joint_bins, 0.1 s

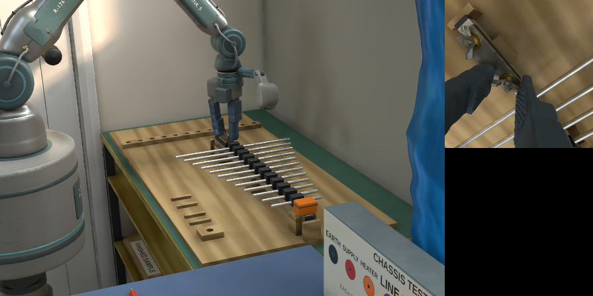R joints -5 38 103 0 39 143, 577 51 94, 0 0 -100, 67 -74 0, 30. Torso joints 147. Base. Camera 177 -1748 707, 19 92 -33, 97 -22 -5

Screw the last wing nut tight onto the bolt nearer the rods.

128 128 129 128 127 143 59 128 128 128 128
